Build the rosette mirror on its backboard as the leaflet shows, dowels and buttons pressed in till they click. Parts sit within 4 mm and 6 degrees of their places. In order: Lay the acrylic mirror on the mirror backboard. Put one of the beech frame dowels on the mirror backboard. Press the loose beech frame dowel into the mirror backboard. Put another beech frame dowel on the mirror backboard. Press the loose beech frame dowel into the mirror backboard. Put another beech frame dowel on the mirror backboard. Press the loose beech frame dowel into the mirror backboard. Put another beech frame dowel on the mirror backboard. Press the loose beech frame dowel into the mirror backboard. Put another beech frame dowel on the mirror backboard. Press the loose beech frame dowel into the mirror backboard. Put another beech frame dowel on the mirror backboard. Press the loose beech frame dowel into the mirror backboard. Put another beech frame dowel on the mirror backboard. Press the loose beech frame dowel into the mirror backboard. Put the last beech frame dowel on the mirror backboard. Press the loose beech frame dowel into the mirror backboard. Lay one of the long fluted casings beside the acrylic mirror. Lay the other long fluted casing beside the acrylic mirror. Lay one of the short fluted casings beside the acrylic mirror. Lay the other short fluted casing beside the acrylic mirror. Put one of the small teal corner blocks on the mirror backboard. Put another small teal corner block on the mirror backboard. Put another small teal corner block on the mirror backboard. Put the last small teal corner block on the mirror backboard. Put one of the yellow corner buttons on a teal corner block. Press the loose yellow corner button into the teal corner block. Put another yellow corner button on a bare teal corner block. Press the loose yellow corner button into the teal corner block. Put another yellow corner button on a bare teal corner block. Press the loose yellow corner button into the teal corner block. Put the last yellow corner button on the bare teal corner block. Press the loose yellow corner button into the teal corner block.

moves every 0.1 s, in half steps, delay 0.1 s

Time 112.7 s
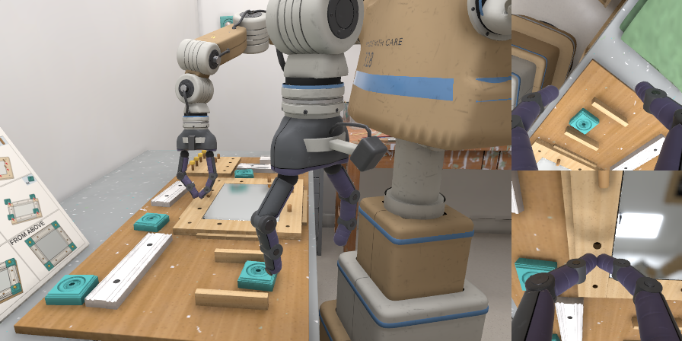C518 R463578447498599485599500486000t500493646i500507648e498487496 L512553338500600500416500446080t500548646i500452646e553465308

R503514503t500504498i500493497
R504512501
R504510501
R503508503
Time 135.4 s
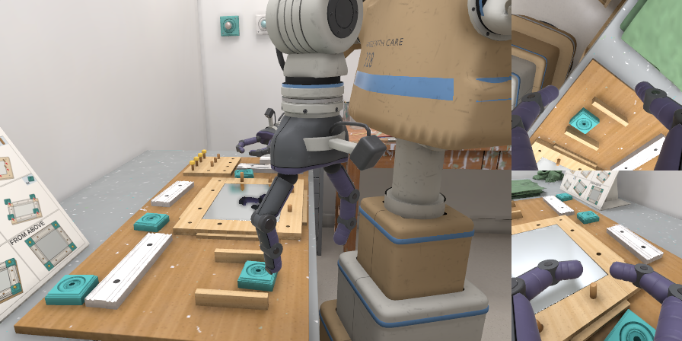C518 R490567496431522431429500570024t500479630i500520631e559508574 L512553338500600500416500446080t500548646i500452646e553465309

hold
Rt500498502i500502502
Rt500488510i500513510
Rt500470517i500533517
Rt500455514i500542514
Rt500460506i500537506
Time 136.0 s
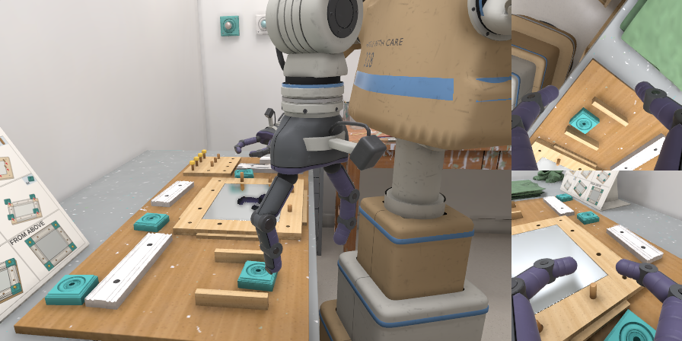C518 R490567496431522431429500570049t500467640i500532641e559508574 L512553338500600500416500446080t500548646i500452646e553465309

Ri500522500
Rt500489498i500514498
Rt500496499
Ri500504499
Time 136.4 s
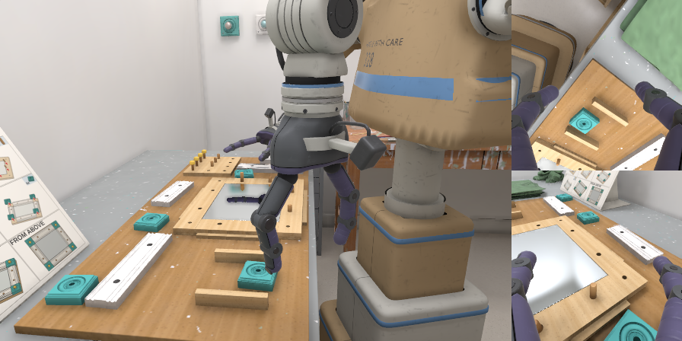C518 R490567496431522431429500570126t500426646i500572647e559509574 L512553338500600500416500446080t500548646i500452646e553465309

hold
R501498498503502499500t500506500i500495500
R501498498506504495500
R501500498509506490500i500495500
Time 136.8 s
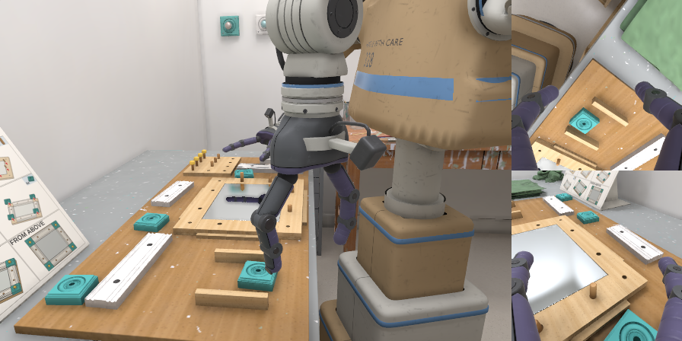C518 R490567496431523431429500571126t500427646i500573647e559508574 L512553338500600500416500446080t500548646i500452646e553465309

R501502496515510484500t500503500i500496500
R502504494519512481500t500503500i500495500
R500504494520514477500t500503500
R500504494520514475500t500503500i500496500
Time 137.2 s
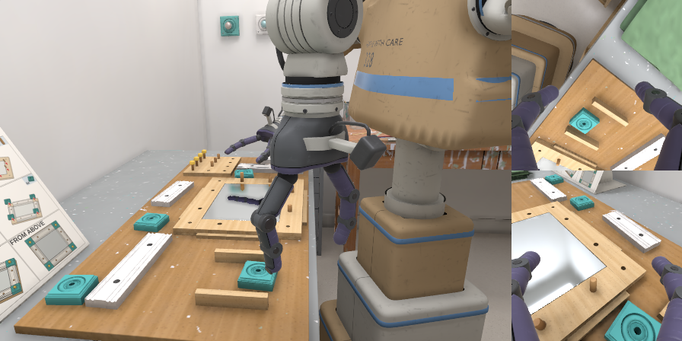C518 R489569495430540441435500576115t500434646i500565647e557505575 L512553338500600500416500446080t500548646i500452646e553465309

R500504494520514475500t500503500i500496500
R500506494518514474500t500503500i500496500
R500506494519514472500t500503500i500496500
R500506494519514472500t500503500i500496500
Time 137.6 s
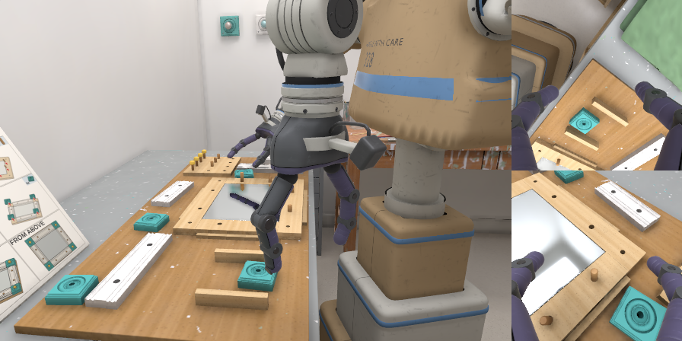C518 R489571494433558453443500582107t500437646i500561647e555505574 L512553338500600500416500446080t500548646i500452646e553465309

R499502496516512476500t500503500i500496500
R500500500511508485500t500503500i500496500
R501500503504504493500t500503500i500496500
Rt500503500i500496500
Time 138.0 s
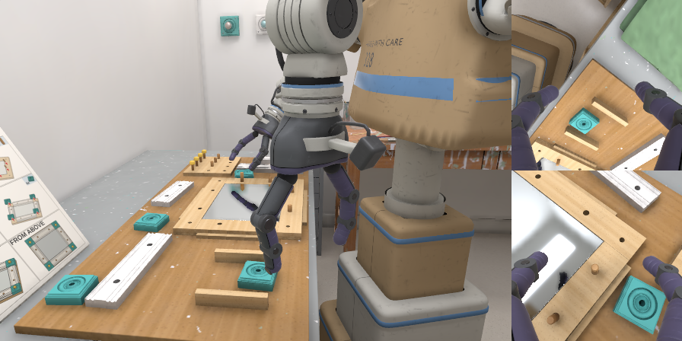C518 R488573494440573466451500587098t500441646i500556647e549507572 L512553338500600500416500446080t500548646i500452646e553465309

Rt500499500i500496500
Rt500497500i500495500
Ri500495500
Ri500495500
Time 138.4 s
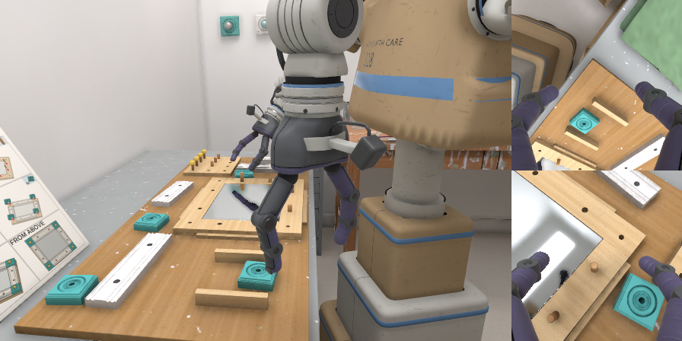C518 R488573494441573467451500587094t500441647i500552647e548507572 L512553338500600500416500446080t500548646i500452646e553465309

Ri500495500
Ri500495500
Ri500495500
Ri500495500
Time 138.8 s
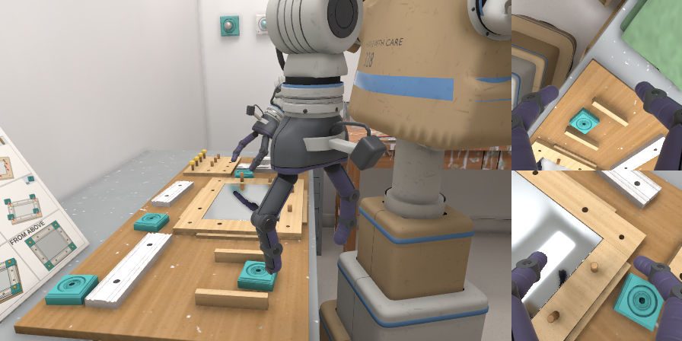C518 R488573494441573466451500587090t500440646i500546647e548507572 L512553338500600500416500446080t500548646i500452646e553465309

Ri500495500
Ri500495500
Ri500495500
Ri500495500
